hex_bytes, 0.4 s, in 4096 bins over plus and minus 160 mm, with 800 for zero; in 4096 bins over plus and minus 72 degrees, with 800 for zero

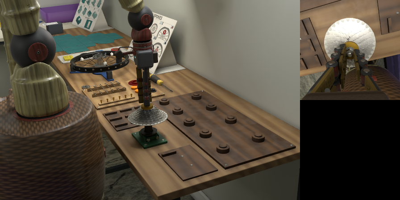R -45 527 1296, 0 100 -1, 20 0 -98, 14. Camera 1487, -2 38 92, 100 6 0

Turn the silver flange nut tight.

80C7DE8018047FFCFEF12
